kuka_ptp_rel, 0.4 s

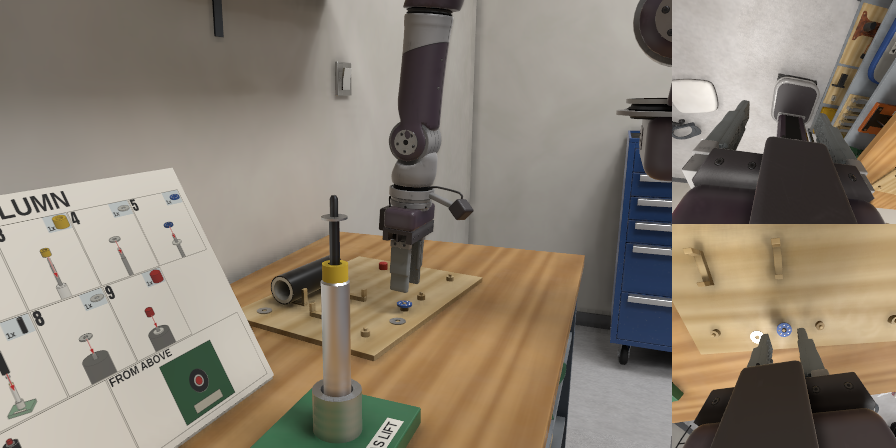R joints 94 45 32 98 2 2 -2, 38 -540 62, 0 -6 -100, -100 6 0, 38. L joints -5 16 25 113 0 26 5, 382 157 231, 0 0 -100, 0 -100 0, 94. Torso joints 811. Base. Camera 879 -250 356, -88 -43 -22, -44 90 -2

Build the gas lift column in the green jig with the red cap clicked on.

R: PTP_REL {A1 -0.03, A2 7.00, A3 -3.25, A4 -1.11, A5 0.18, A6 -2.49, A7 0.36}
L: PTP_REL {A1 0.09, A2 -0.58, A3 1.23, A4 -0.76, A5 0.06, A6 0.10, A7 -0.14}
